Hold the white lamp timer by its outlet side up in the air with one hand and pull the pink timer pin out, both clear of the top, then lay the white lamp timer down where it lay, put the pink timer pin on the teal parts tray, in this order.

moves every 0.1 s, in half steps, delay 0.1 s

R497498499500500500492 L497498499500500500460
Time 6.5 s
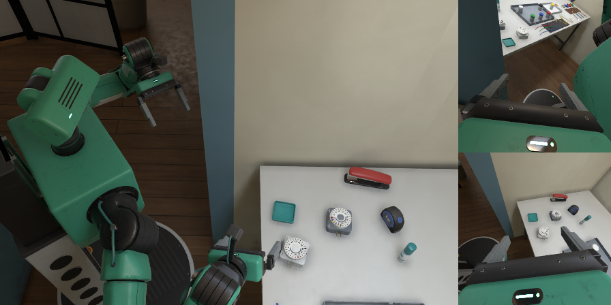C554 R511728351537562569593473475110e441752262 L453744458543560432422487439110e399786540

R502506503497500502500 L496496500503504498460
R509518511490502506500 L496494500506508494460
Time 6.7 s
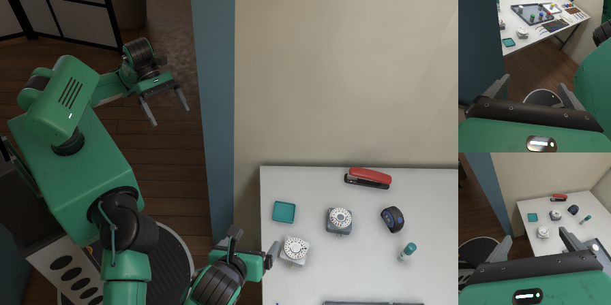C554 R511728351536563569593473475102e442752262 L453744458543560432421488440083e399786540

R517530518483504507500 L496490500508514490460
R523540524478506510500 L493488500512520488460
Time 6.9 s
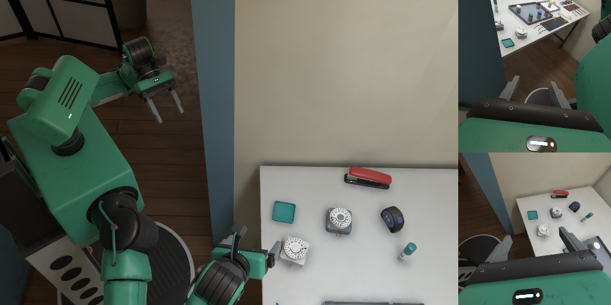C554 R513732353535568564594475475102e445748261 L453743458541561432418493444043e401785541

R529548525473506513500 L492484498515524486471
R532554527471506514500 L493482500518526483500
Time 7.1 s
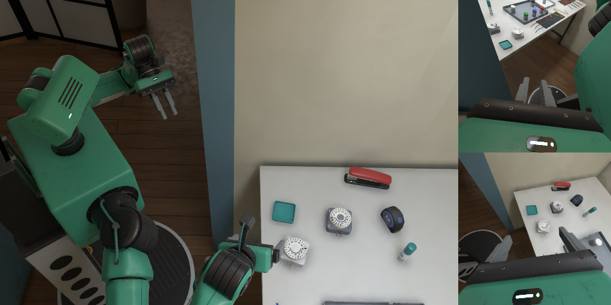C554 R516737356533576556594477476102e451742261 L452741458538563432413500451014e403782541

R535556528470508515500 L493482500518528483500
R532556527468508516500e602460524 L490482499518528483500
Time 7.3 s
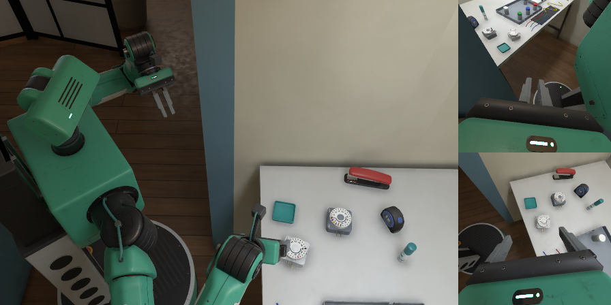C554 R521744359529584546595480475102e460736262 L452740458535565433408509461014e406780541

R533556529468508516500e609470531 L490482499518528483500
R533556529470508515500e608476541 L491482501518528483500e523470503
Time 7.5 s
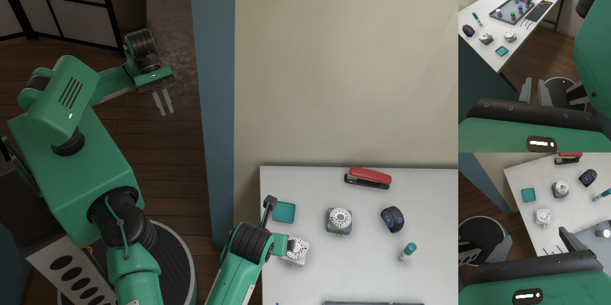C554 R525750362525590535595484475102e472733266 L451738458532567434406518472014e409777541

R532554527470506515500 L493482500518526483500e508456518
R532552527468506516500 L491482501518526483500e507454519
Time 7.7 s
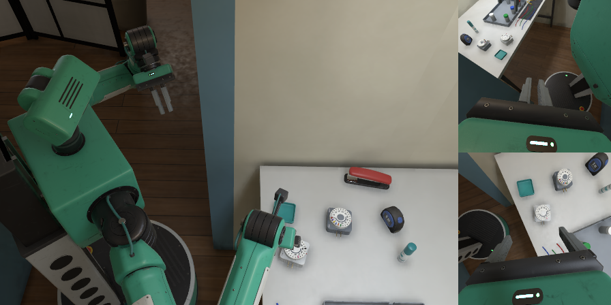C554 R529756365519595524596487474102e484731271 L451736458530570435405525483014e411772543

R532552527468508516500 L491482501518528483500e517464509
R532554527470508515500 L493482500518528483500e509456516
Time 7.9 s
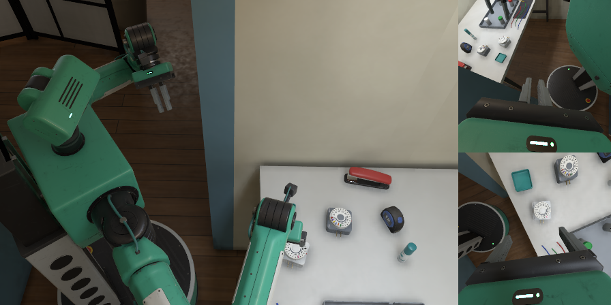C554 R533762368513598511596490473102e495730278 L450734458528572437405532495014e412768544

R532554527470506515500 L492484498518528483500e505452516
R532550527470506515500 L492482498518528483500e515464505
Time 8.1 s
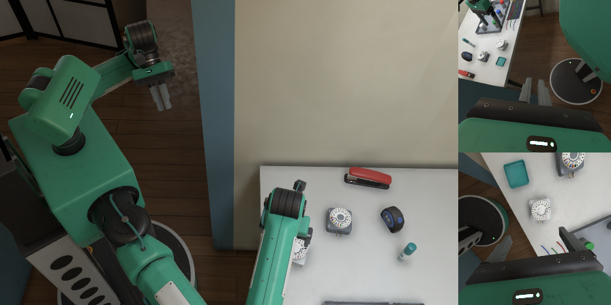C554 R537769371507600500596493471102e504731285 L449733457526575439408538508014e413762546

R532548527469506514500 L495484499518526483500e513462506
R532550527467506515500 L495486496518526483500e506454510
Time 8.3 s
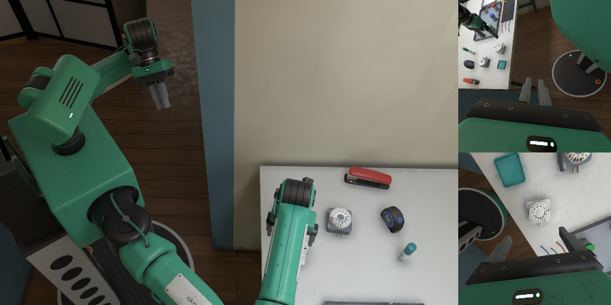C554 R541774374501599488595496469102e513732293 L449731457525577442412543520014e415758547

R529546525471506514500 L495486496518528483500e510460506
R525538523475506512500 L499486494518528483500e516466500
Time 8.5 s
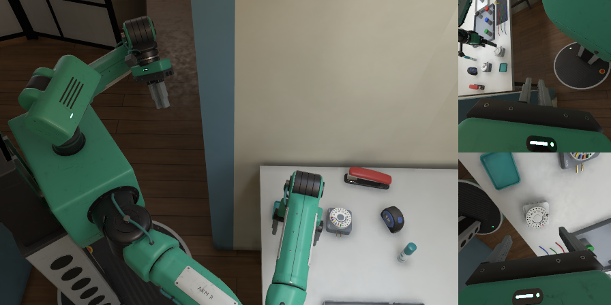C554 R545780377494597477595498468102e519734302 L449730457524580444418547532014e416753547

R520532518478506510500 L499488491518528483500e507456505
R516522516483504507500e528500548 L501490490518528483500e512460500
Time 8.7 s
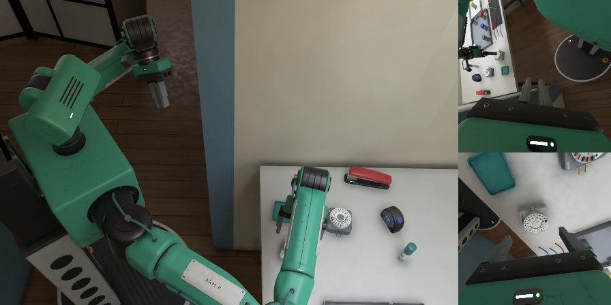C554 R547784379489594469594500465102e524736309 L449728456523582448425549544014e417748548

R510512508490502503500e517492529 L502494487518526483500e521474492
L505494485518526483500e516466495
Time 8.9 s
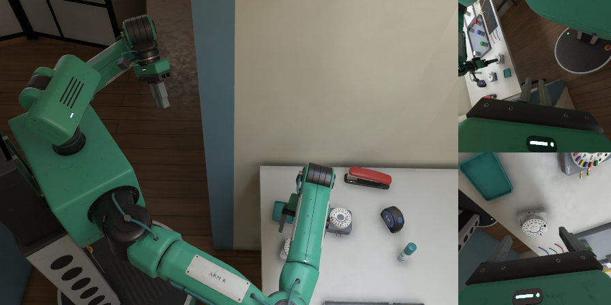C554 R549785380486593465593500464102e526735312 L450728455523584451434551555014e420744547

L508496482518528483500e511460498
L509498481518528483500e520472491
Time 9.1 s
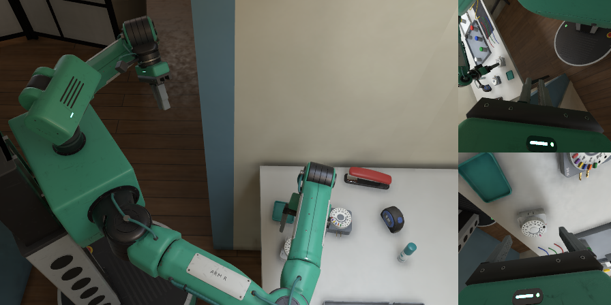C554 R549785380487593465593500464102e526735312 L451728453523586454443550565014e421739547

L510500482516524484500e519474489
L510500482514522485500e510468494
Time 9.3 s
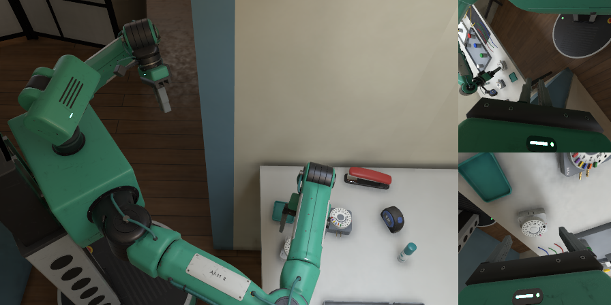C554 R549786380487593465593500464102e526735312 L453728451524587457453549573014e423736545

L507498484512518488500e507468496
L503498489510514489500e509482495
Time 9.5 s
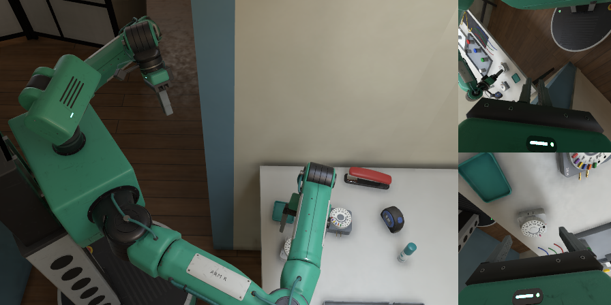C554 R549785380487593465593500464102e526734312 L454728449525588460461547579014e424732545

L501500495506510494500e507496496
R498498501
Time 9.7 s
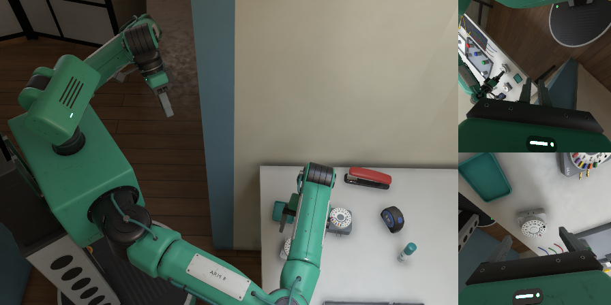C554 R549785380487593465593500464102e526735312 L455728448526588461465546582014e425731544

hold
hold
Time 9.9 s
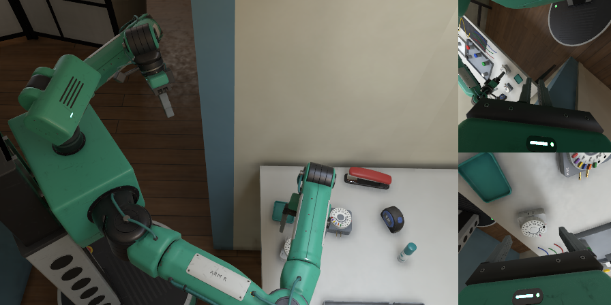C554 R549786380487593465593500464102e526734312 L455728448525588461466546582014e425731544

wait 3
R496494500 L494498501
hold
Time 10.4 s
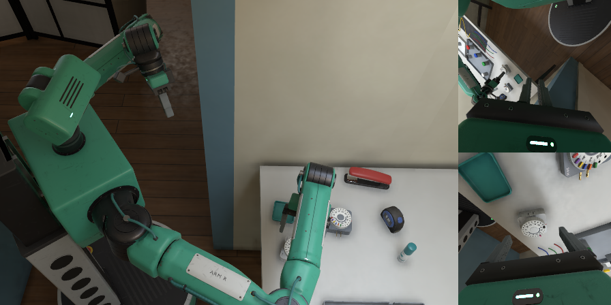C554 R549786380487593465593500464102e526734312 L455728448525588461466546582014e425731544

L496498500
hold
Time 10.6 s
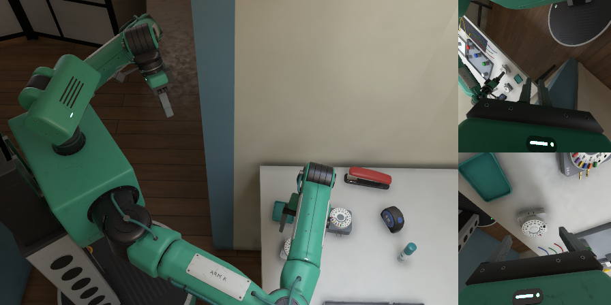C554 R549785380487593465593500464102e526734312 L454728448525588461466546582014e425731544

hold
R496514500
R493532500
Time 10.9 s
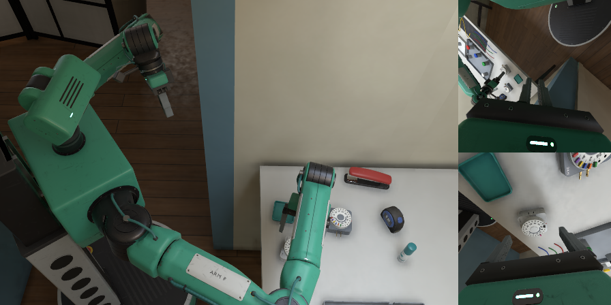C554 R549785380487593465593500464102e526735312 L454728448525588461465546582014e425731544

R492544498
R494550497
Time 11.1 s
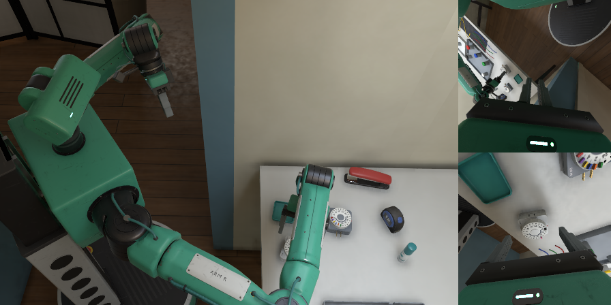C554 R548790380487593465593500464102e525736312 L454728448525588461465546582014e425731544

R495548499
R496542500500500500488
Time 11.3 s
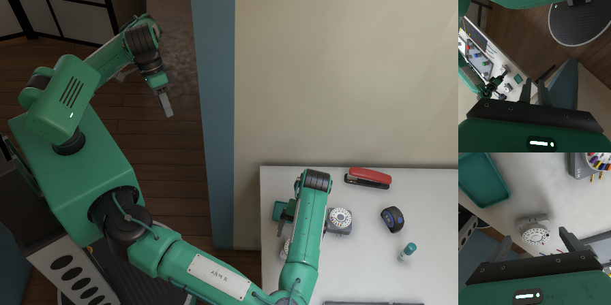C554 R548796379487593465593500464102e525738312 L454728448525588461465546582014e425731544

R498532501
R498522501
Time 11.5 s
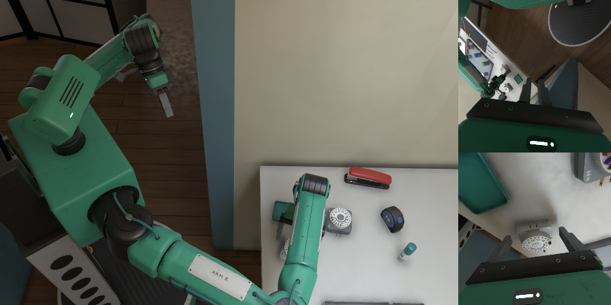C554 R548801379486593465593500464090e525739312 L454728448525588461465546582014e425731544

R498510501
hold
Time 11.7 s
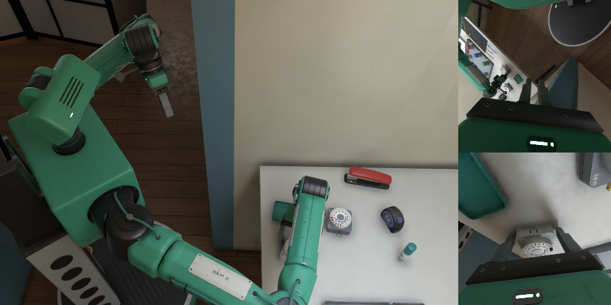C554 R548803379486593465593500464090e525740312 L454728448525588461465546582014e425731544

hold
R497498499500500500460
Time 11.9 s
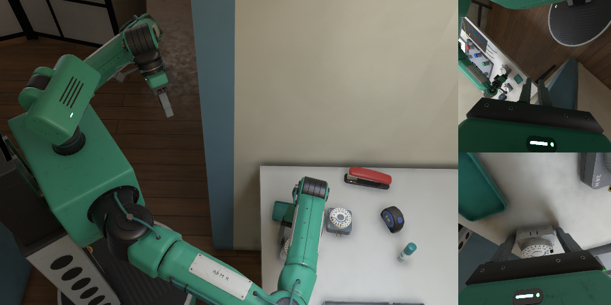C554 R548803379487593465593500464090e525740312 L454728448525588461465546582014e425731544

R497498499500500500460
R497498499500500500460
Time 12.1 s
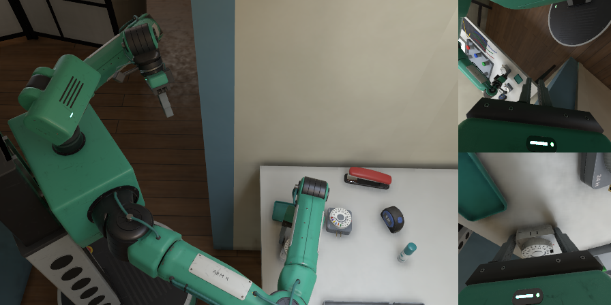C554 R548803379486593465593500464074e525740312 L454728448525588461465546582014e425731544

R498496501500500500490
R498496501500500500490
R498498501500500500490
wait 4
R497480499
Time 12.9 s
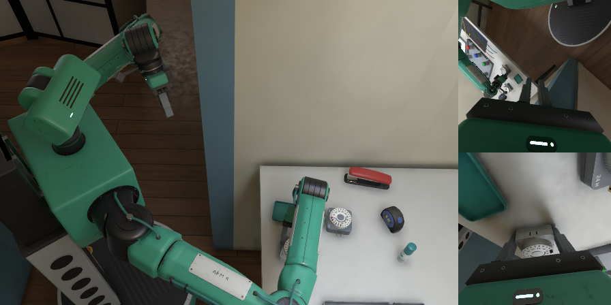C554 R548803379486593465593500464074e525740312 L454728448525588461465546582014e425731544

R496462500
R488444507499506498500
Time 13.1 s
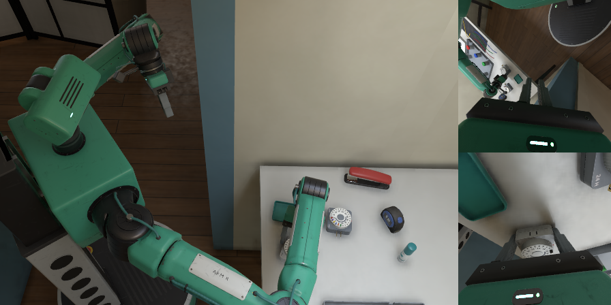C554 R548800379486593465593500464074e525739312 L454728448525588461465546582014e425731544

R478436513496514498500 L496498500
R462444522495524496500
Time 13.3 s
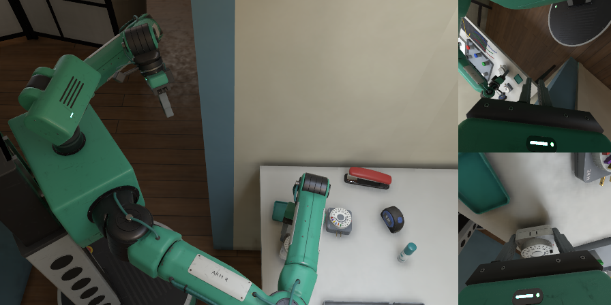C554 R546794380486593465592499461074e526737312 L454728448525588461465546582014e425731544

R450460529495532496500e511482519
R445470532495536496500e512472521
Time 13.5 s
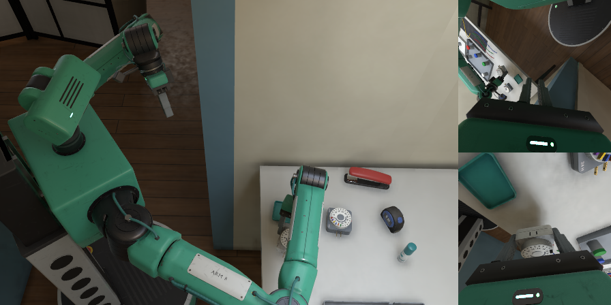C554 R542789383484592465588497452074e526736314 L454728448525588461465546582014e425731544

R445472532495538496500e511476519
R443472533495536496500e510474522 Le501504502
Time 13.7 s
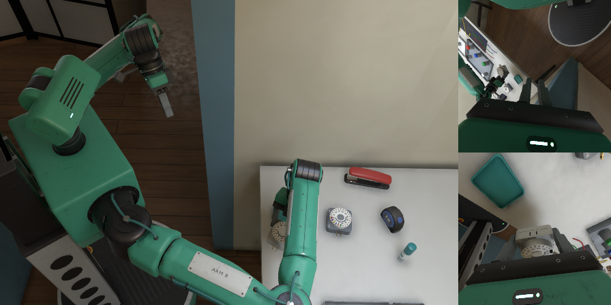C554 R536786387481592466580495440074e527733316 L454727448525588461465546582014e425731544

R445472532495536496500e510476522 Le501504502
R446472534494536494500e510484522
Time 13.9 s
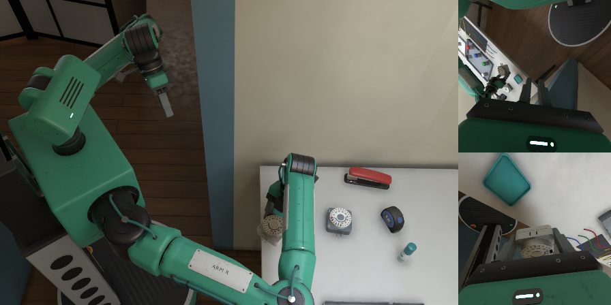C554 R530783390478592467571492430074e528730318 L454727448525588461465546582014e425731544

R443474533494538494500e511492526
R443474533495538496500e510492524
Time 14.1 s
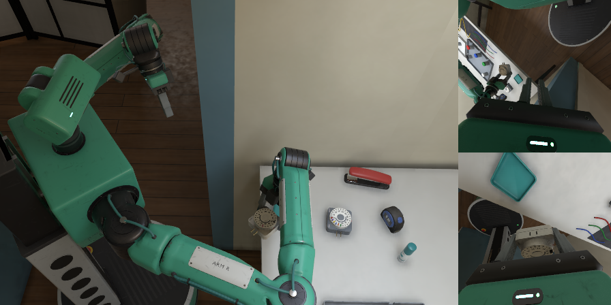C554 R524781394476592469560489421074e529729320 L454728448525588461465546582014e425731544

R444472535497536495500e509486523
R446474534497536495500
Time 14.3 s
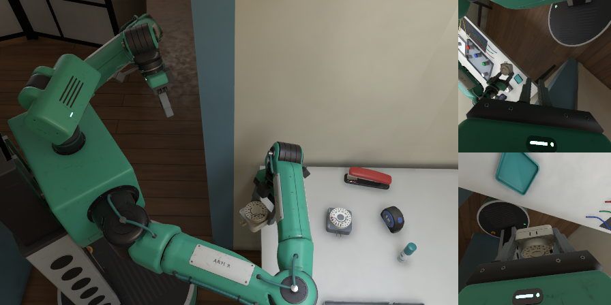C554 R518778398473592471548487413074e530727322 L454728448525588461465546582014e425731544

R446472534495536496500 L497498499501500497500
R444472535495538496500 L500498496502504496500
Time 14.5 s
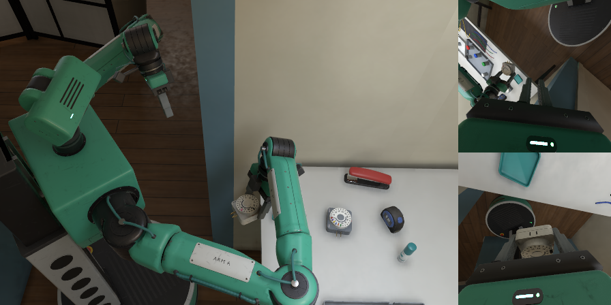C554 R513776401471592473535484408074e531726325 L454728448526588461466546582014e426731544

R443474533495538496500 L502500492506510494500
R446474534495536496500 L506502487509514492500
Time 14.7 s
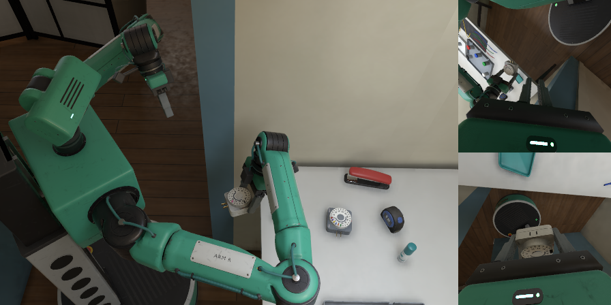C554 R507773405470592476521482404074e532724327 L455728447526589462468545583014e427731543

R446474534495536496500 L510502485510516489500
R446474534495536496500 L510500482511518487500
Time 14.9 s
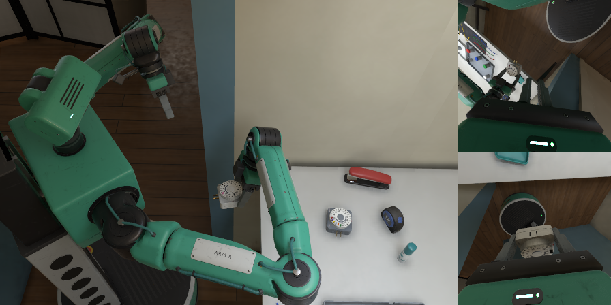C554 R501770409468592479508480402074e533723331 L456728446527589463475543587014e429730541

R444474535495536496500 L511502480515520486500
R446472534495538496500 L515504478517522485500e515472486
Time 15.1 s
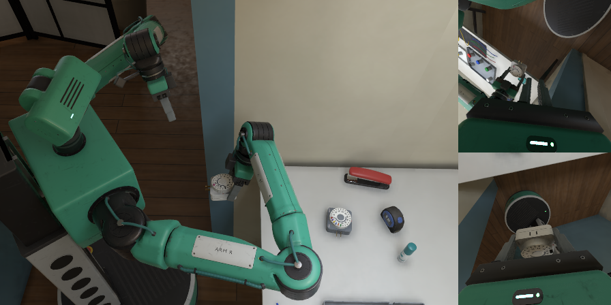C554 R495768413467593481494478403074e534720334 L457728444529589465483540590014e432728538

R445472532495538496500 L515508475514524485500e502464496
R446474534496536493500 L513522474512520486500e508484490
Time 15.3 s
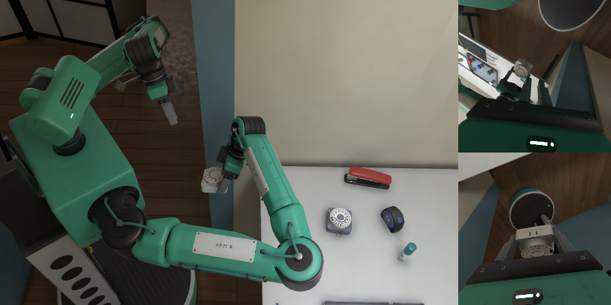C554 R490765416466593484479477405074e534717338 L460729441530590469493535593014e433724538

R448476533496534493500 L514536476510516489500e517512485
R453478530495532496500 L513542479
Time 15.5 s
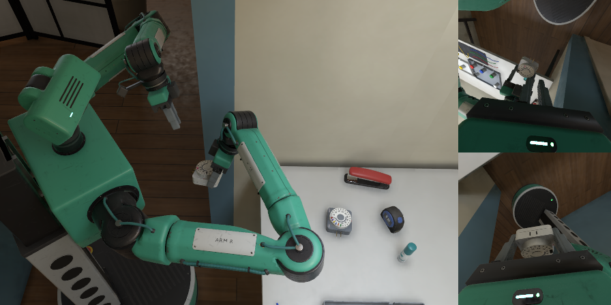C554 R484762420467594487466476409074e535714343 L461732438532590470502531595014e435725536

R458478527496530498500 L507542484501502497500
R464482521499524498500 L503536489
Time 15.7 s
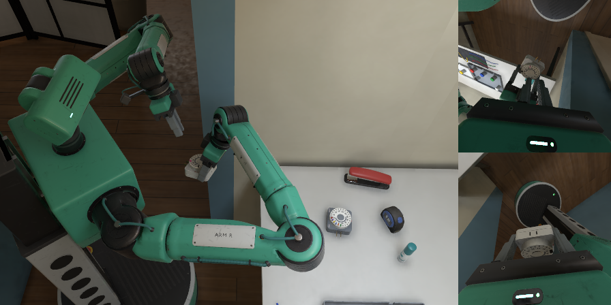C554 R479760423467594490455475415074e535711346 L463737436533590471504530595014e436727535

R474486515499516498500 L499524491
R486492508499508498500 L499512494
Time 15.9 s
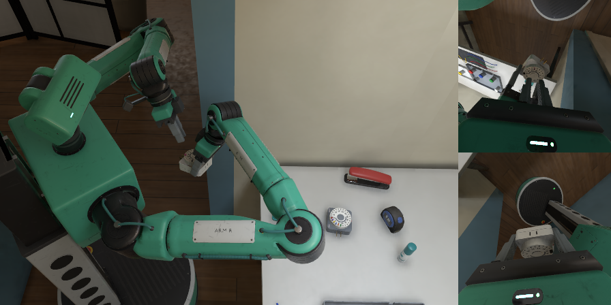C554 R476759426467594492448475419074e534709348 L463741435533590471505530595014e436729534

hold
R497498499 L498500501
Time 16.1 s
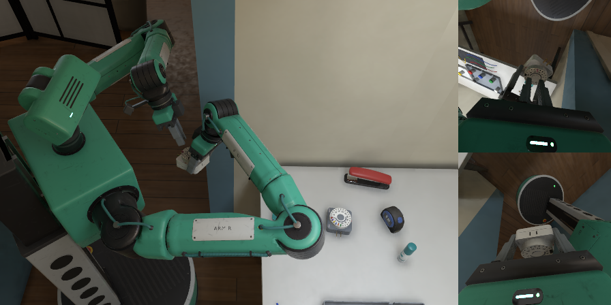C554 R475758426468594492446475420074e534708349 L463742434533590471505530595014e437730534

hold
hold
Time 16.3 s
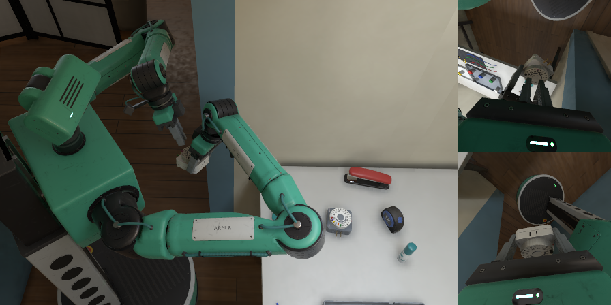C554 R475758426468594492446475420074e534709349 L463742435533590470505530595014e436730534

hold
hold
L497508499
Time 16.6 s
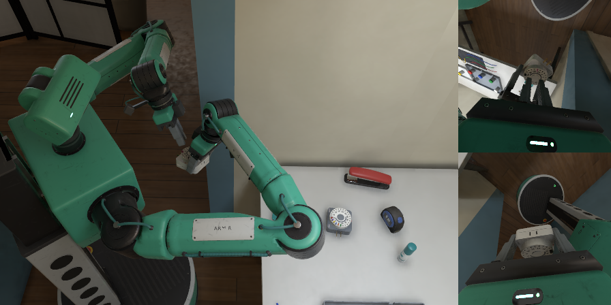C554 R475758426468594492446475420074e534709349 L463742435533590470505530595014e436730535

L498520497503500501500
L498526497
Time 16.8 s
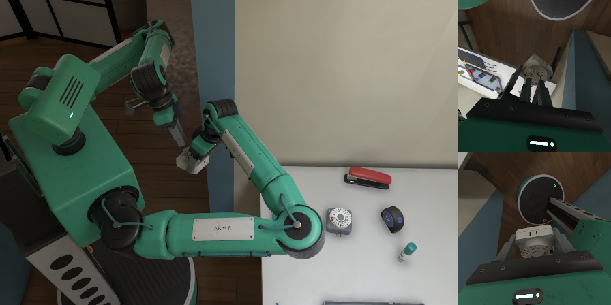C554 R475758426468594492446475420074e534709349 L463744434533590471504529596014e437731534

L500526496
L500522496
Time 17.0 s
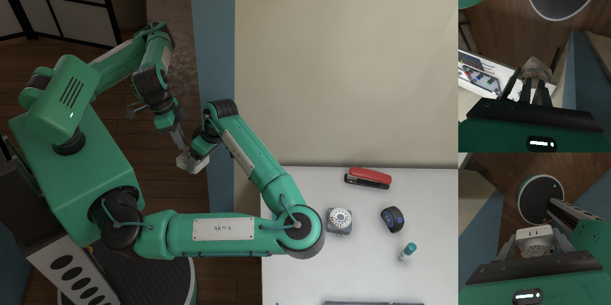C554 R475758426468594492446475420074e534709349 L464747434533590472504529596014e437733534

L499518494
L500512496
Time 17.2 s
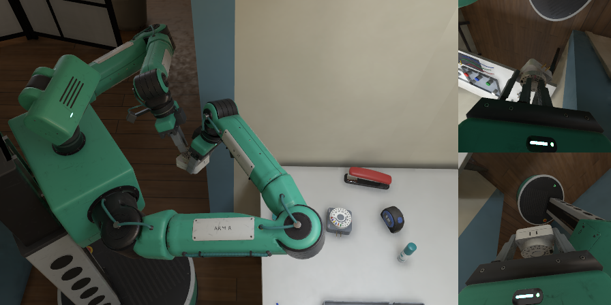C554 R475758426468594492446475420074e534709349 L464749433533590472505529596014e437734534

L498508497
L497504499
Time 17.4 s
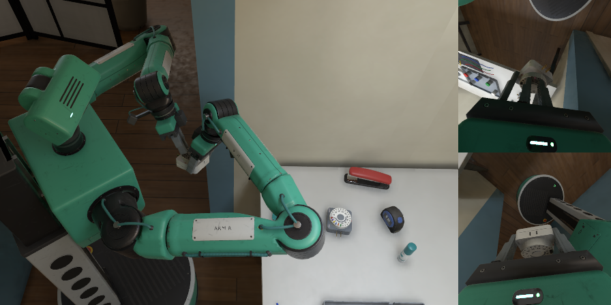C554 R475758426468594492446475420074e534709349 L464751433533590471505529596014e437735534

hold
hold
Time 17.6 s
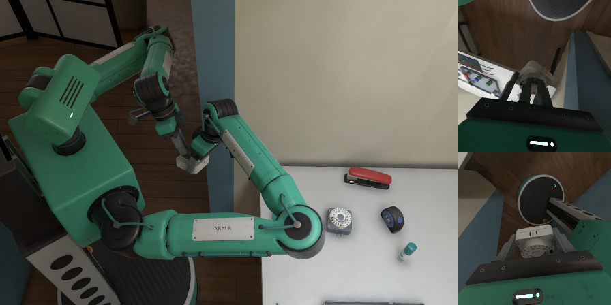C554 R475758426468594492446475420074e534709349 L464751433533590471505529596014e437735534

L497498499500500500486
hold
hold
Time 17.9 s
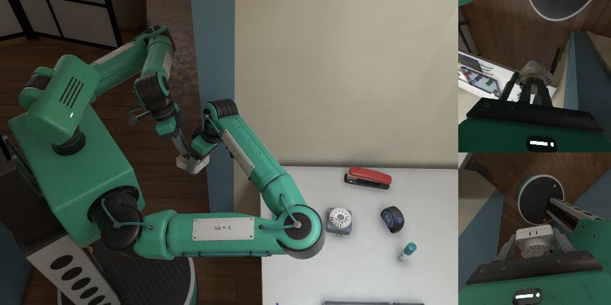C554 R475758426468594492446475420074e534709349 L464751433533590471505529596002e437735534

hold
hold
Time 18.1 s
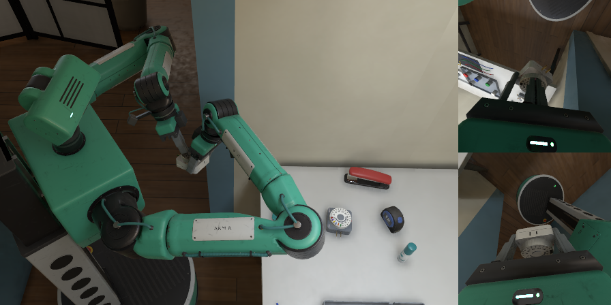C554 R475758426468594492446475420074e534709349 L464751433533590472504529596002e437735534

hold
L498496501
L498492501
